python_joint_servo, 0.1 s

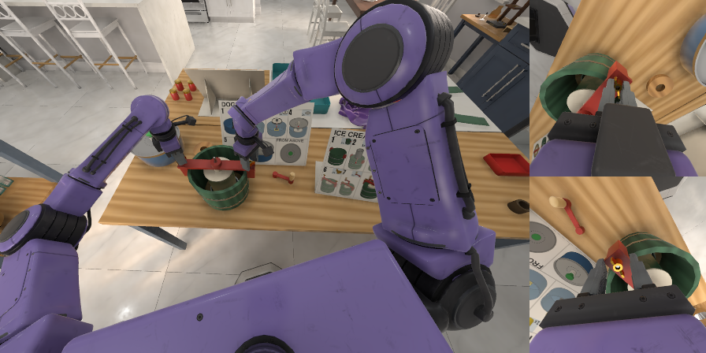R joints 136 -4 24 94 147 53 159, 509 -76 220, 0 0 -100, -65 76 0, 42. L joints 73 30 112 77 -65 -124 -172, 590 166 225, 0 1 -100, 98 21 0, 15. Torso joints 817. Base. Head -16 58. Camera 117 -19 739, 52 -15 -84, -28 -96 0
right.servo_j([2.378, -0.072, 0.417, 1.636, 2.571, 0.927, 2.778])
right.gripper.move(0.042)
left.servo_j([1.277, 0.523, 1.958, 1.344, -1.128, -2.169, -2.999])
left.gripper.move(0.015)
torso.move(0.817)
base.move(0.000, 0.000, 0.000)
head.move(-0.279, 1.004)

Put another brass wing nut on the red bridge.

right.servo_j([2.363, -0.048, 0.441, 1.629, 2.517, 0.943, 2.640])
right.gripper.move(0.055)
left.servo_j([1.252, 0.518, 1.988, 1.342, -1.141, -2.183, -2.845])
left.gripper.move(0.052)
torso.move(0.816)
